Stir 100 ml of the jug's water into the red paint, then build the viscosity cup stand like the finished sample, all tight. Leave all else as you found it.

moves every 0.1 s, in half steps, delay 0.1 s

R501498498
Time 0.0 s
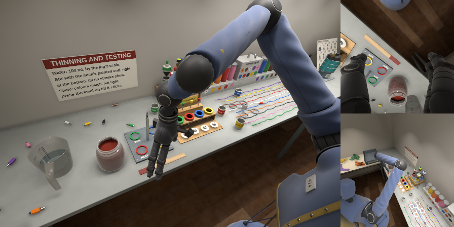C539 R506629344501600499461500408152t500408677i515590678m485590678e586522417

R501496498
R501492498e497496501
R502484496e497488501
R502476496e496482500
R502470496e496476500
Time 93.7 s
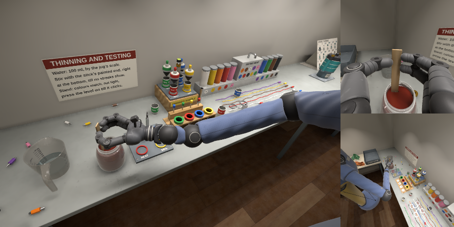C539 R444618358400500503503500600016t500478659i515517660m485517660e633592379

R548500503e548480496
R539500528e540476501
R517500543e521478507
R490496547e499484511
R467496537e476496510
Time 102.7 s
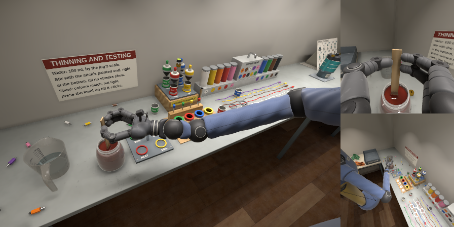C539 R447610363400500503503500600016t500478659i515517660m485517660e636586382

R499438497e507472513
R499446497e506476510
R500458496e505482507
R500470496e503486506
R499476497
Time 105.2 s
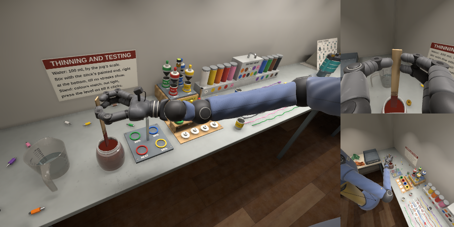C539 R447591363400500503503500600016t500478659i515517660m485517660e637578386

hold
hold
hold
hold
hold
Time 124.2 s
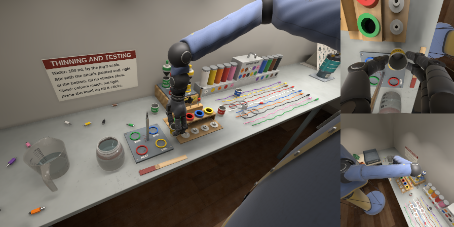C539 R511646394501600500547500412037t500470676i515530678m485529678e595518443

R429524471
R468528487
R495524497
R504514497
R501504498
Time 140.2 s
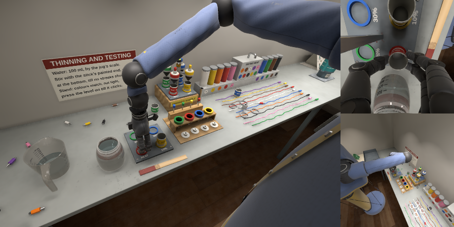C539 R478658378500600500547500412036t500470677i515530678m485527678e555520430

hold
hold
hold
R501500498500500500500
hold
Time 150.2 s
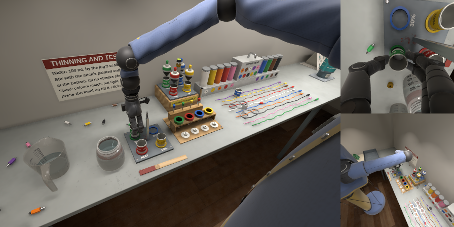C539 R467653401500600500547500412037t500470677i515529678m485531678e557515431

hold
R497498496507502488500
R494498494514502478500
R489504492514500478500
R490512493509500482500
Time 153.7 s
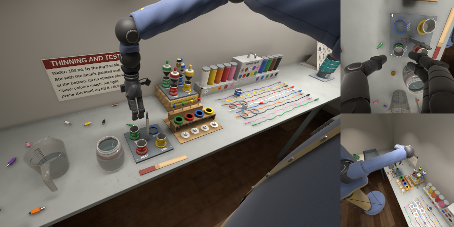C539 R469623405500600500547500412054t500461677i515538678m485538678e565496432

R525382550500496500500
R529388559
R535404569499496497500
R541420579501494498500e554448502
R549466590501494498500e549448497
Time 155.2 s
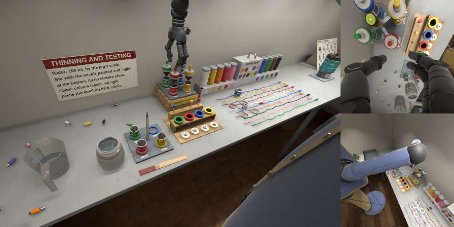C539 R519588471499600500561500421054t500461677i515538678m485538678e618469436

R588426552501496498500e564470487
R589420546501496498500
R593432543501494498500
R592480540501494498500
R590538539501494498500
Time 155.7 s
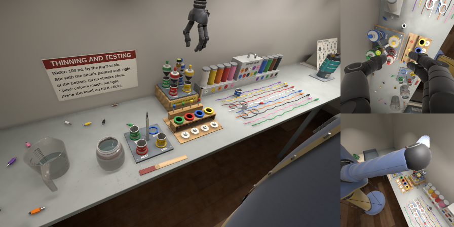C539 R543573484499600500565501424054t500461677i515538678m485538678e637464432

R578584533
R563602527501496498500
R553610520
R549610515501498498500
R540604510500498500500
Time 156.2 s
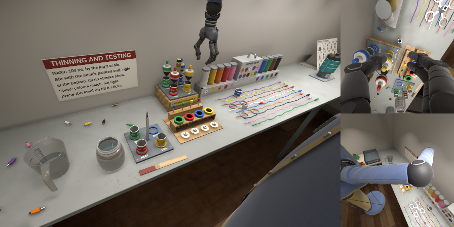C539 R560600492501600500568499426054t500461677i515538678m485538678e647479436

R528596506
R516590504e508566515
R511588501e507582517
R504588500502500501500e500578516
R501586498
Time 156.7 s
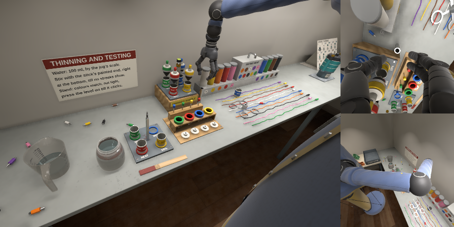C539 R565625494500600499568499427054t500461677i515538678m485538678e649496440

R499562497
R498538495e497536505
R498516495e503536504
R500508496e503534504
hold
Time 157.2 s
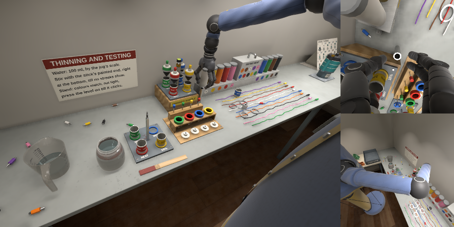C539 R565636493500600500568500427054t500461677i515538678m485538678e649505441

hold
R499498497
hold
R499498497t500505500i500496500m500496500
R499508497t500512500i500488500m500488500
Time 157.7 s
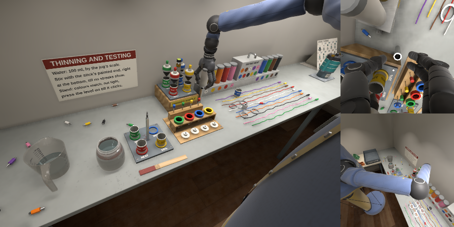C539 R565636494500600500568500427053t500462677i515537678m485537678e649505441

R497520496t500501500i500499500m500499500
R496532498t500504499i500496499m500497499
R496536498t500504500i500496500m500497500
R499528497t500505500i500495500
R500514496t500504500i500496500
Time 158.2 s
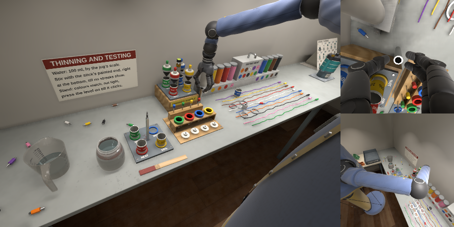C539 R565645494500600500568500427035t500471677i515529678m485529678e647510442

R500506496t500501500i500499500m500499500
R500504496t500505498i500497499m500497499
Rt500501500i500498500m500498500
Rt500502500m500498500
Rt500505499i500496499m500496499
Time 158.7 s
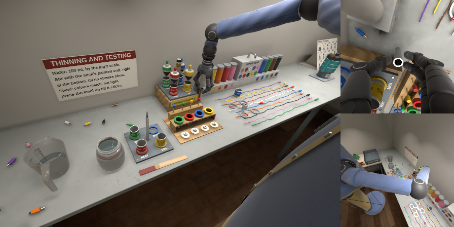C539 R565646494500600500568500427029t500474676i515526678m485526678e647510442

Rt500499500i500500501m500499500
hold
Rt500496501i500501501
hold
hold
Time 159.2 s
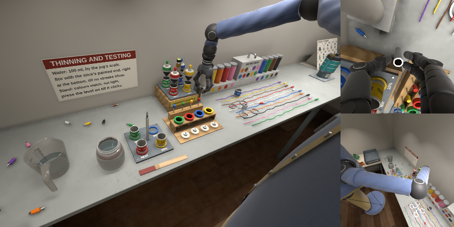C539 R565646494500600500568500427029t500473676i515526679m485525678e647510442

hold
Rt500504500i500494499m500496500
hold
Rt500504500i500494499
Rt500504500i500495500m500496500
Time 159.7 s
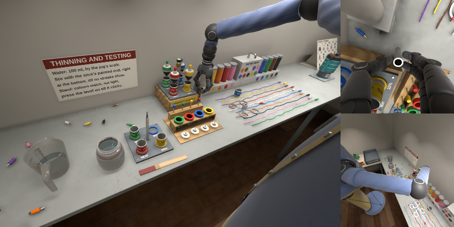C539 R565646494500600500568500427022t500477676i515520678m485522678e647510442

Rt500504500i500496500m500496500
Rt500504500i500496500
Rt500499500i500495500m500496500
Rt500503499i500498499m500499499
Rt500508497i500495498m500495498
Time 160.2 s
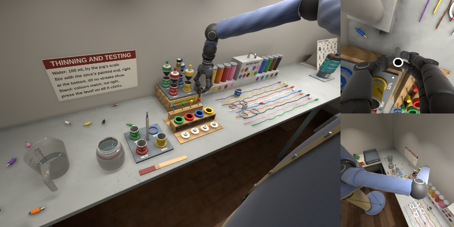C539 R565646494500600500568500427016t500478677i515516678m485518678e647510442

Rt500515494i500492496m500492497
R499482497t500514494i500490496m500491497
R500458496t500513495m500490497
R498426495i500490496
R500396496e511452492
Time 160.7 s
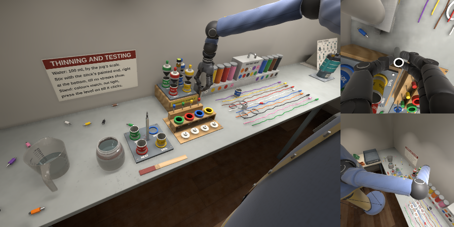C539 R565639493500600500568500427013t500482676i515516678m485518678e649507441

R498376492
R496372486
R493376476
R490376467e508450489
R488374459e508442486
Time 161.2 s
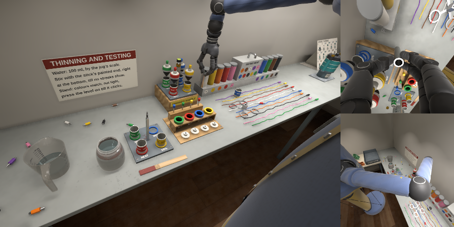C539 R563607489499600501568501427013t500482676i515516677m485518678e655493438

R485374451
R484376446
R483378443
R478398431e493440483
R470432413e486420476
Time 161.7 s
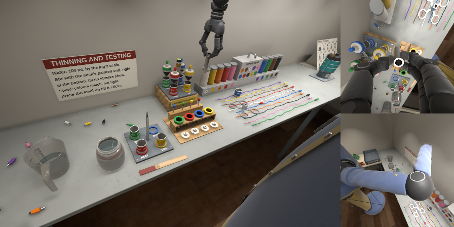C539 R559577475499600501568501427013t500482676i515516677m485518678e658478433

R463484405e474418477
R462540407e471456491
R460574410e467502510
R456578408e464526519
R447556401e456520519
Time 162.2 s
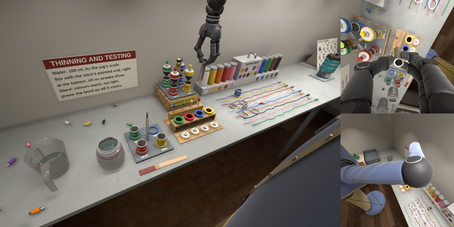C539 R549587452501600500568500427013t500482676i515516677m485518678e650468432

R435526392e445506514
R423504390e431494510
R416494394m500489496e418490508
R410492401e410490506
R403494409e401492503
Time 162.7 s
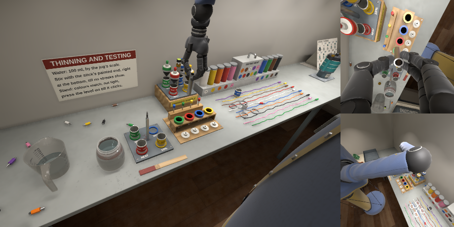C539 R529590425501600501568500427013t500482676i515516677m485518678e629466434

R400494416e394492499
R397494422e391494496
R393492424e389498490
R390492427e388500485
R391492432e390502481
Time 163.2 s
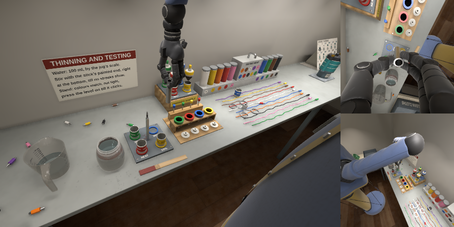C539 R501589405501600500568499427013t500482676i515516677m485518678e597463431

R395494439e396502478
R419500452e421508482
R458512473e457518495
R487514491e486516504
R497510496e497512505
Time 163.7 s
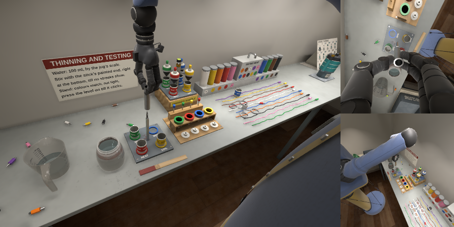C539 R484591396501600500568499427013t500482676i515516677m485518678e579464427

R499504497501500503500e501506503
Re501506503
hold
hold
hold
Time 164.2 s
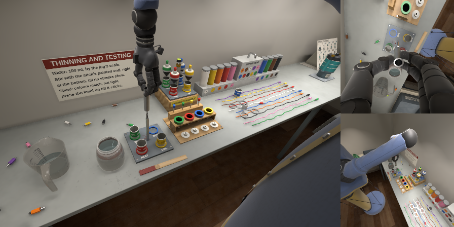C539 R484592396500600500568500427013t500482676i515516677m485518678e578465428

hold
hold
hold
R500498496
hold
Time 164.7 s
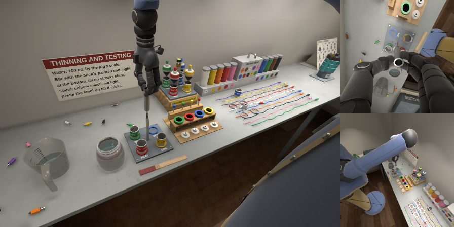C539 R484592396500600500568500427013t500482676i515516677m485518678e579465428

hold
hold
R498506499496500498500
R496516498491500495500
R496530498
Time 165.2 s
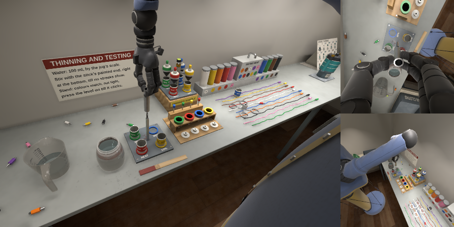C539 R484594396501600497568497427013t500482676i515516677m485518678e578467428

R498540499496500498500
R499542497
R500536496
R502526496
R502520496
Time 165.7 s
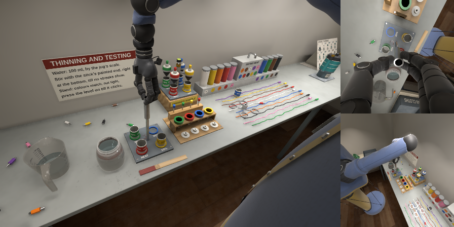C539 R484605396502600495568495427013t500482676i515516677m485518678e575474430

R499518497e493512501
R499514497
R499506497
hold
hold
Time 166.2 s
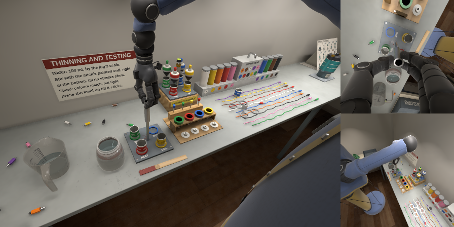C539 R484609396502600495568495427013t500482676i515516677m485518678e575476431

hold
R499516497
R499538497
R499560497e480536507
R499570497t500511496m500488495e477544508
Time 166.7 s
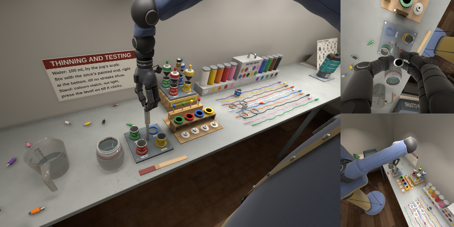C539 R484616396503600495568495427013t500482676i515516677m485518678e572481431

R500576496
R500580496
R500574496
R500568496
R500554496e486538501
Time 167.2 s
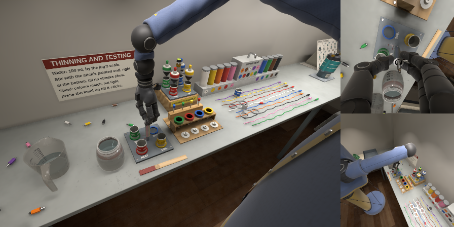C539 R484637396503600495568495427012t500481676i515516677m485517677e568495433

R500538496
R500522496
R500516496
R500508496
hold
